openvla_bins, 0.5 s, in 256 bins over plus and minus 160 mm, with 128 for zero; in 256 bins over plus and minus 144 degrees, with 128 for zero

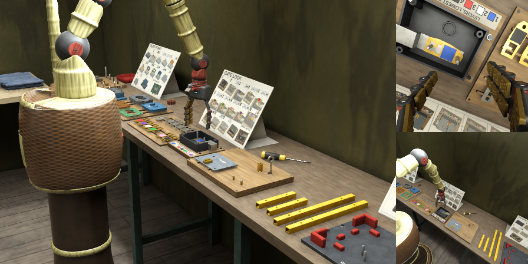R 2 -38 2270, -2 94 34, -84 -20 50, 88. Base. Camera 801, -1 -94 -33

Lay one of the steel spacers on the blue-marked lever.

115 110 181 128 94 115 175 128 128 128
